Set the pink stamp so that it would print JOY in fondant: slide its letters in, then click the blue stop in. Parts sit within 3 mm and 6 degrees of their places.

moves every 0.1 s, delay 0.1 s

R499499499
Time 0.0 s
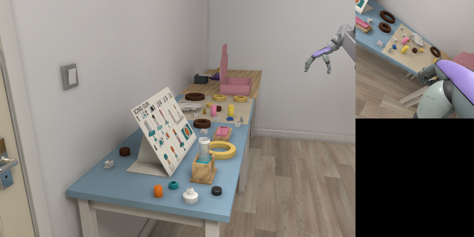C519 R685573661500600500413500549093t515490622i521603619m504605623r487605619l472601598e706528627

Rm500499500
Ri498500500m500485501r500493502l500498501
Ri496500500m500461494r500464501l501481507
Ri495500500m501442477r501442485l504457503
Rm502449466r503439464l509440482
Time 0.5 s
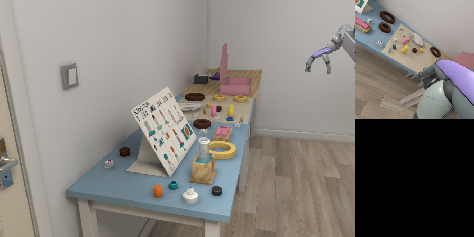C519 R685573661500600500413500549086t515490622i518603619m504578622r487583623l472591603e706528627

Rm502470470r504461462l509451468
Ri499500500r503484472l507474470
Rm501497493r501497489l503492483
Rr500499494
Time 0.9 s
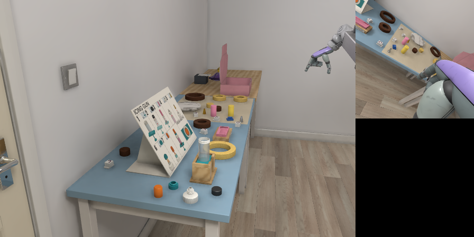C519 R685573661500600500413500549065t515490622i516603619m506537588r491532582l481533575e706528627

R496501498500499500500t500504500i500497501
R489503497500498500500t500508500i500494502
R476508494500497500500t500510500i500491503
R462513491500495500500t500511500i499490503
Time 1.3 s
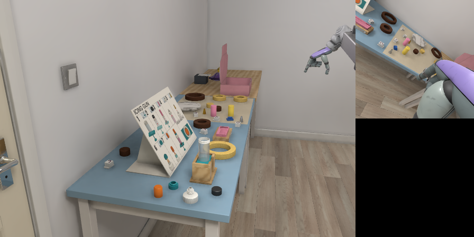C519 R682574661500600500412500548057t515496622i516599620m506537587r491532579l481532571e705529627

R451516488500492500500t500511500i499489502
R445518487500491500500t500511500i500489502
R443519486500491500500t500510500i500489501
R442520486500491500500t500507500i500490501
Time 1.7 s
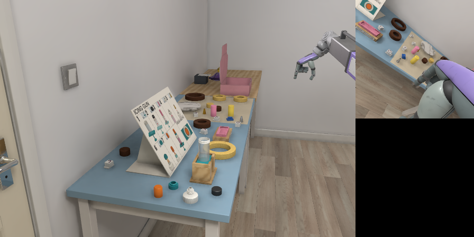C519 R662581655500600500407501538038t515509622i515586623m507537587r491532579l481532571e690535624

R442520486501491501500t500506500i500490500
R442520486500491501500t500504500i500496500
R443519487500491501500t500505500i500500499
R442519487500491500500t500506500i500499500
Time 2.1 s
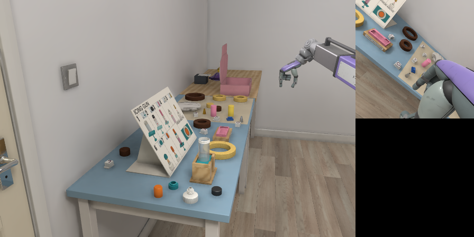C519 R638590649500600500403500525025t515516622i515576623m507537587r491532579l481532571e670542621

R443520486500491500500t500497500i500497500r500499499l501500500
R442520486500491501500t501511497i502481498m500499498r501499496l501500498
R444520487500492501500t500498500i499500500m500499500r500499499l501500500
R443520487500491501500t500502500i499502500m500500501
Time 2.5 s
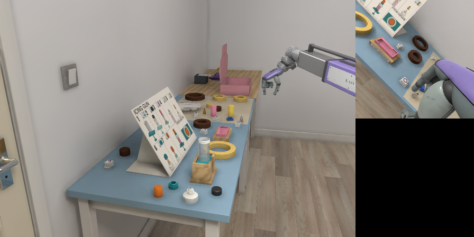C519 R614599643501600500401501512014t515522621i516566622m507536586r491531578l482532570e650550619

R443519486500491501500t500506499i500498499m500500501r500500499l500500501
R442520486500491501500t500502500i500502500r500500499l500501501
R444519487501492500500
R443520487500491500500
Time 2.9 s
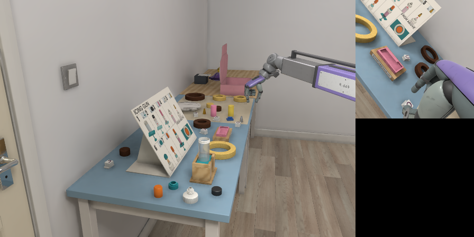C519 R590607637500600500400500500013t515525621i516569622m507536587r491531578l482532570e629557618

R444519486500491501500
R443520486500491501500
R447519487500492501500t500499500
R450517489500492501500
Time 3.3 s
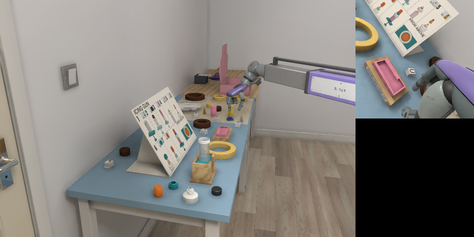C519 R566616631501600500401501486017t515523622i515572623m507536587r491531578l481532570e607565616

R460513491500494501500
R473509493501496501500
R487504496
R496501498500499500500
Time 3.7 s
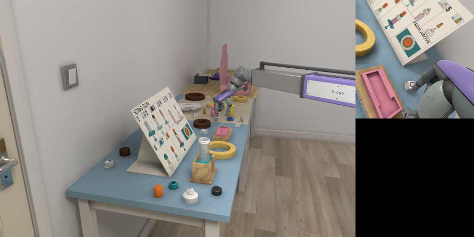C519 R551622627500600500402500479017t515522622i515573623m507536587r491531578l481532570e592570615

hold
hold
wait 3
R501498499
hold
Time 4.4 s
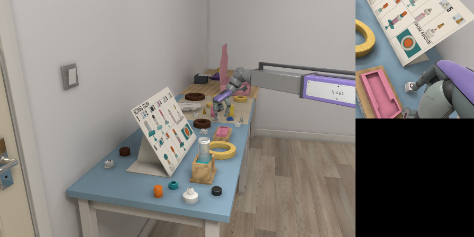C519 R550622627500600500402500478017t515522622i515573623m507536587r491531578l481532570e590570615

R501498499
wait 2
R501499500
B506498500
B515494500
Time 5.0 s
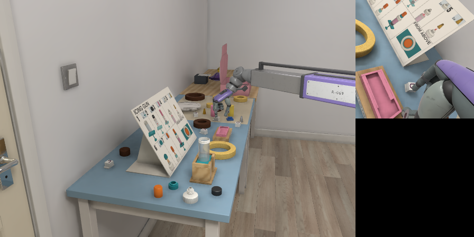C519 R550621627500600500402500478017t515522622i515573623m507536587r491531578l481532570e591570615

B525489500
B533485500
R500500501 B541482500
B548480500
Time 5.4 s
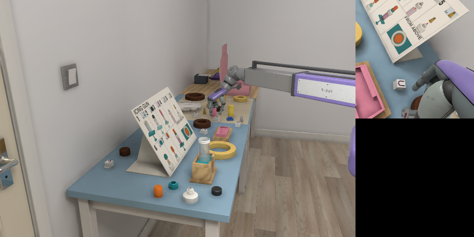C519 R543621637500600500402500478017t515522622i515573623m507536587r491531578l481532570e584570624

B554477500
B559475500
B560474500
B562474500
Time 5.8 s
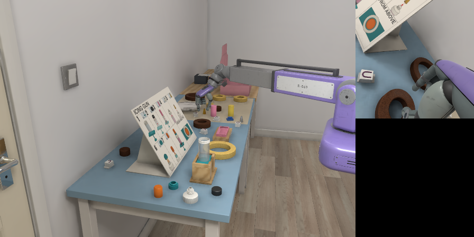C519 R527621657500600500402500478017t515522622i515573623m507536587r491531578l481532570e570570643

B562474500
B560475500
B556476500
B550478500
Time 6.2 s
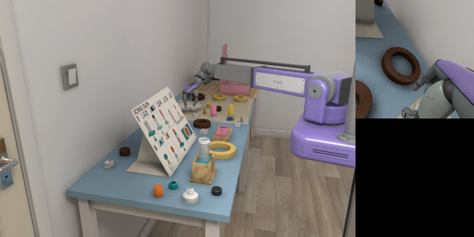C519 R510622680501600500402500478017t515522622i515573623m507536587r491531578l481532570e552570666

B545481500
B536485500
B528488500
B518492500
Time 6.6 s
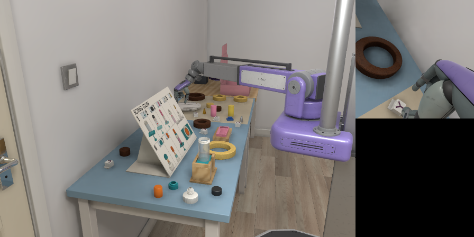C519 R498622695501600500402500478017t515522622i515573623m507536587r491531578l481532570e540570682

B508497500
hold
hold
hold
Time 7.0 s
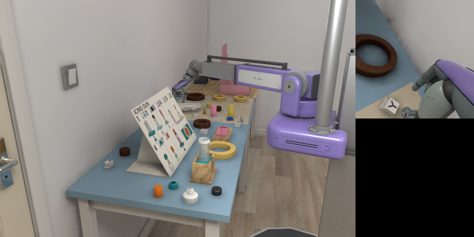C519 R496621697500600500402500478017t515522622i515573623m507536587r491531578l481532570e537570686

hold
R500504499
R501509499
R500517498500499500500
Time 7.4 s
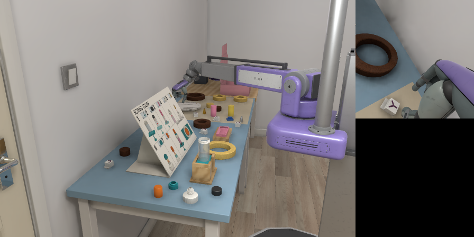C519 R496623697500600500402500478017t515522622i515573623m507536587r491531578l481532570e536571686

R499524498
R499529498500498501500
R499529498
R500524499500499500500
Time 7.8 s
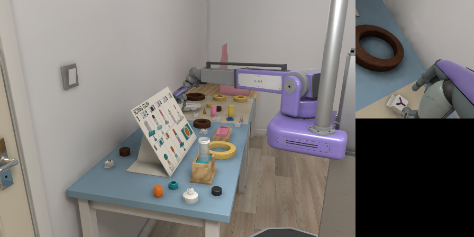C519 R496633697500600500403500476017t515522622i515573623m507536587r491531578l481532570e536579686

R500520499t500501500
R500512499t500504500i500497500
R500507499
Rt500504500
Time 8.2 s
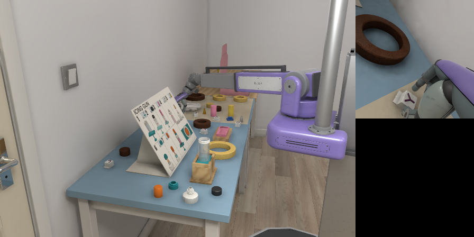C519 R495641696500600500403500476015t515524622i515571623m507536587r491531578l481532570e535587686

Rt500504500i500497500
Ri500497500
R501499499t500503500i500497500
Rt500504500i500496499
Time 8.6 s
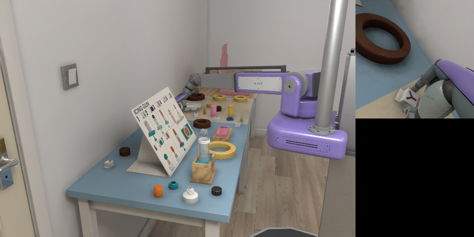C519 R495641696500600500403500476009t515528622i515568623m507536587r491531578l481532570e535588686

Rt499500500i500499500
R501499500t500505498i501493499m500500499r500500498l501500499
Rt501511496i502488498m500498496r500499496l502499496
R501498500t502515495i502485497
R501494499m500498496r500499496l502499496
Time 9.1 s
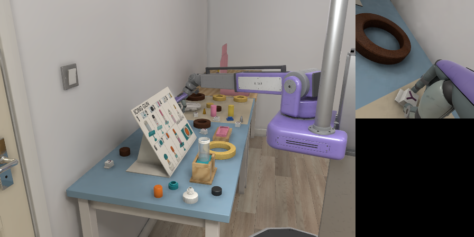C519 R495642696500600500403500476007t515529621i515566623m507536585r491531577l482532569e535588686

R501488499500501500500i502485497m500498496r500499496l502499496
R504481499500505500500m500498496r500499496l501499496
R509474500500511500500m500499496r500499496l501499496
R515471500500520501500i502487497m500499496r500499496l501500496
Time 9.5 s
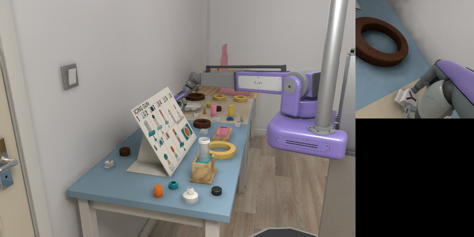C519 R496637696500600500402500478005t515529621i516565623m507533580r492530573l483530563e536584685

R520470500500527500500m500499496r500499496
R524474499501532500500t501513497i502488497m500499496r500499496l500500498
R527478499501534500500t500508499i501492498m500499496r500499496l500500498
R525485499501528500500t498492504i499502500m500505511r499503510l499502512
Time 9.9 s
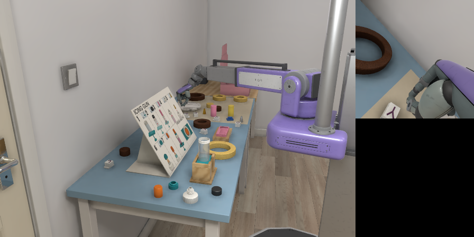C519 R503626697500600500401500514000t517542618i517553620m507532575r492529568l484530559e545574676

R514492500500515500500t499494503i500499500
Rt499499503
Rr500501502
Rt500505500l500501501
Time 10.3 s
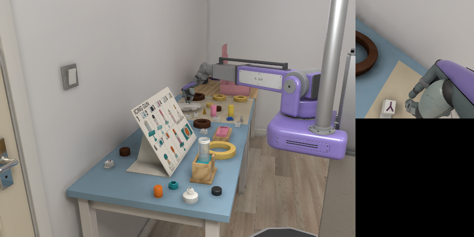C519 R509622697500600500408500539000t515537622i517553620m507536585r491532579l482532569e550571669

R501499499500501500500t500500499i499505501
R501499498500505500500t500496499i499508502
R502499497500512500500t499492499i498510502
R502500496500521500500t500490500i499511502
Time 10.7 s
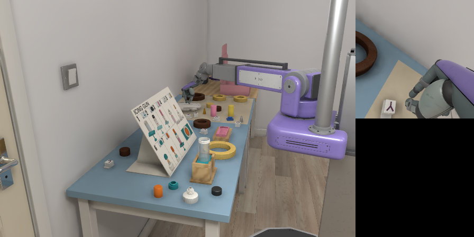C519 R510622697500600500409500541000t515538622i517557621m507537586r491532579l482532570e550571668

R502502494500528500500t500489500i499511501
R502504494501533500500t500490500i499510500
R502506496501537500500t500493500
R502507497500538500500i500503500
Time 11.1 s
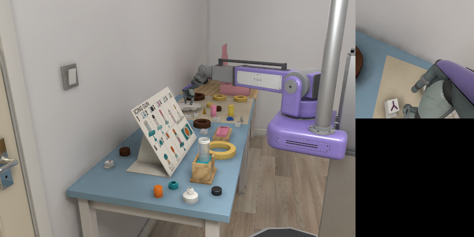C519 R510623695500600499430500572013t515526622i515570623m507537586r491532579l482532570e548572658

R501508498500537500500
R501508498501535499500
R501507499501530499500
R501505499500522499500
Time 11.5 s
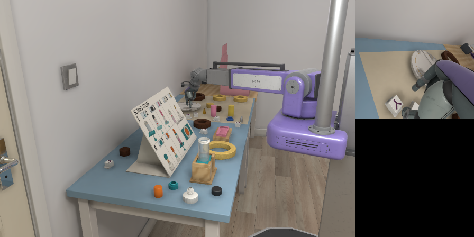C519 R511627694499600500476500597018t515522622i515573623m507537586r491532579l482532570e538575649

R500503499500513499500
R500501500500506499500
R501499500
hold
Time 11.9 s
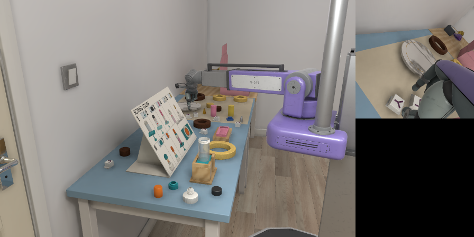C519 R511629694500600500498500600018t515522622i515573623m507537586r491532579l482532570e533576648

hold
R500504500
R499509500
R498516501
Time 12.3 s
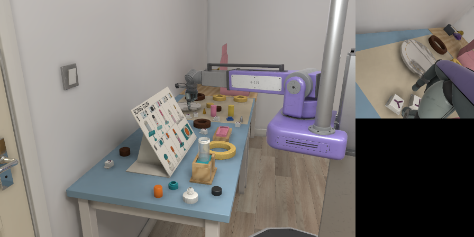C519 R511629694500600500498500600018t515522622i515573623m507537586r491532579l482532570e533577648

R497522502
R498523501
R499519501500500501500t500502500i500497500
R500513500t500505500i500494499
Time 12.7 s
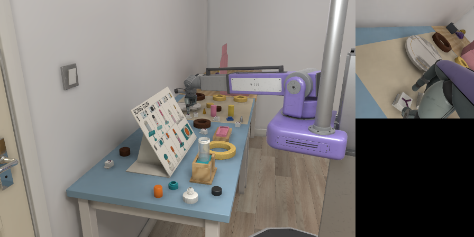C519 R510637695500600500498500600018t515522622i515573623m507537586r491532579l482532570e531584649

R501507500t500505500i500493499
Rt500504500
R501500500t500504500i500500501
Rt500499500i500505501
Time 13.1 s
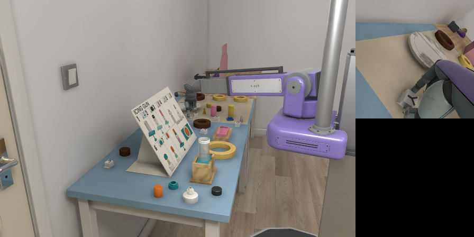C519 R510641695500600500498500600010t515527622i515566622m507537586r491532579l482532570e531587649

Rt501505499i501498500m500499499r500499498
Rt501513497i502488498m500498496r500499496l501499497
Rt501516495i502484497m500498496l501499496
Rm500498496r500499496l502499496
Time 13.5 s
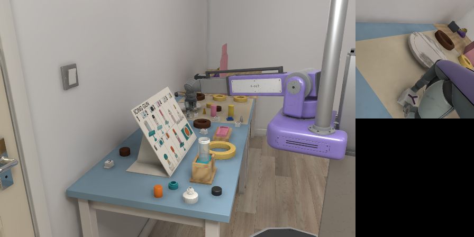C519 R510641695500600500498500600007t515530621i516567623m507536585r491531578l482532569e531587649

Ri501485497m500498496r500499496l502500496
Ri502485497m500498496r500499496l501500496
R501494499m500499496r500499496l501499496e500495499
R501486499t502514496m500499496r500499496l500499496e500487499
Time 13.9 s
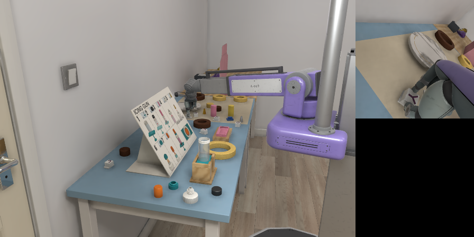C519 R510641695500600500498500600004t515531621i515566623m507533580r491530573l484531564e531587649

R500478500m500499496r500499496l500500496e499479500
R500473500m500499496r500499496e500475500
R501473500m500499496r500499496l500500498e500474500
R501474500m500500496r500500496l500500498e500475500
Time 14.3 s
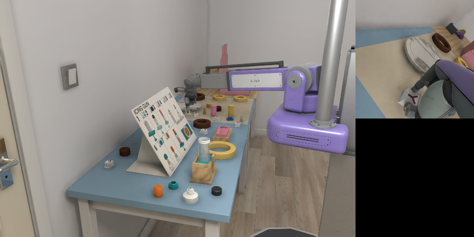C519 R509633695500600500498500600004t515531622i516566623m507532575r491529569l483531559e531579649

R501475500e500476500
R500479500m500500497r500500497e500480500
R501488500e500488500
Rr500500497
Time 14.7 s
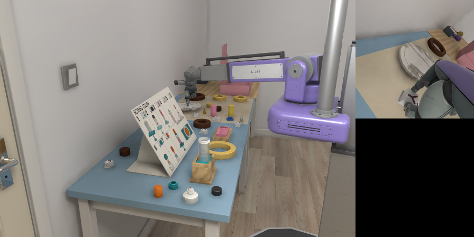C519 R510624695500600500498500600004t515531622i516566623m507532571r492529566l483531556e531569649

hold
hold
hold
hold
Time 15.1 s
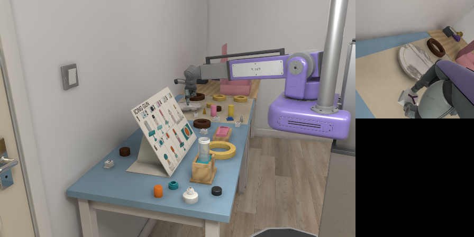C519 R510623695500600500498500600004t515531622i516566623m507532570r492528564l483531556e531568649

B497500500
B488501500
R501498499 B474502500
B461503500
B450504501
